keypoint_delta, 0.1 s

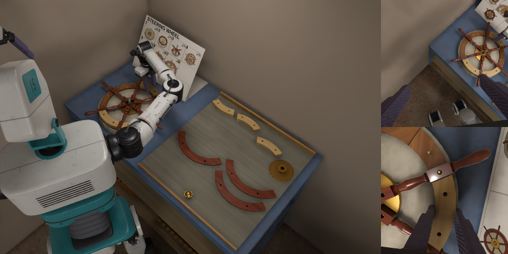R -204 1248 1198, 1 100 0, 68 0 73, 35. L -627 781 882, 12 93 35, 97 -19 16, 128. Base. Camera 1311, 0 80 60, 100 0 0

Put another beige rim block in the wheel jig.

R500503500506499507493499493 B500500500
